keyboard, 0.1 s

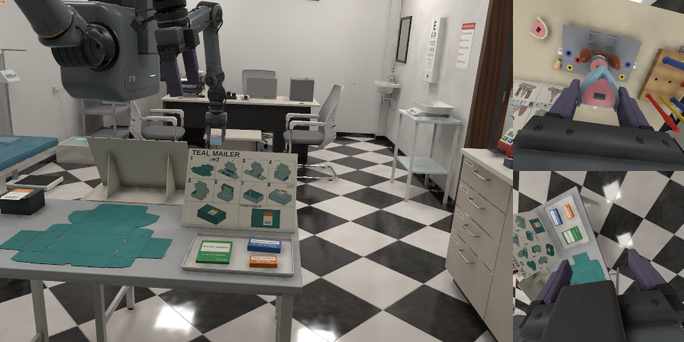R -152 100 984, 17 97 16, -21 19 -96, 94. L -173 458 2064, 0 100 -1, 100 0 -5, 59. Base. Camera 681, 1 28 96, 100 -4 0

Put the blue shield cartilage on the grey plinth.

L> f10 x10
